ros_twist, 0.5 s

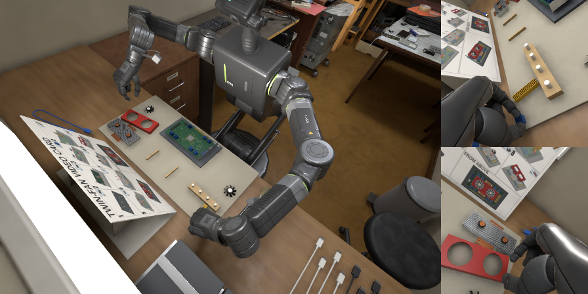R 481 -253 921, 0 0 -100, 100 0 0, 10, tips 15 29 124, 15 64 126, 6 44 74, -10 40 66, -21 39 60. L 630 296 823, 0 0 -100, -10 100 0, 1, tips 15 -35 124, 16 -58 125, 6 -44 71, -9 -40 63, -21 -39 57. Base. Camera 786 416 1531, -48 -33 -81, -66 75 9

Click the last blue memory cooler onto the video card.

right_twist: {linear: {x: 0.000, y: 0.001, z: 0.000}, angular: {x: 0.00, y: 0.00, z: 0.00}}
right_gripper: {position: 0.010}
right_thumb: {thumb_x: 0.000, thumb_y: 0.000, thumb_z: 0.000}
right_index: {index_x: 0.000, index_y: 0.000, index_z: 0.000}
right_middle: {middle_x: 0.000, middle_y: 0.000, middle_z: 0.000}
right_ring: {ring_x: 0.000, ring_y: 0.000, ring_z: 0.000}
right_little: {little_x: 0.000, little_y: 0.000, little_z: 0.000}
left_twist: {linear: {x: -0.084, y: -0.118, z: 0.073}, angular: {x: 0.00, y: 0.00, z: -0.55}}
left_gripper: {position: 0.000}
left_thumb: {thumb_x: 0.000, thumb_y: 0.000, thumb_z: 0.000}
left_index: {index_x: 0.000, index_y: 0.000, index_z: 0.000}
left_middle: {middle_x: 0.000, middle_y: -0.001, middle_z: -0.009}
left_ring: {ring_x: 0.000, ring_y: 0.000, ring_z: -0.007}
left_little: {little_x: -0.001, little_y: -0.002, little_z: -0.007}
cmd_vel: {linear: {x: 0.000, y: 0.000}, angular: {z: 0.000}}
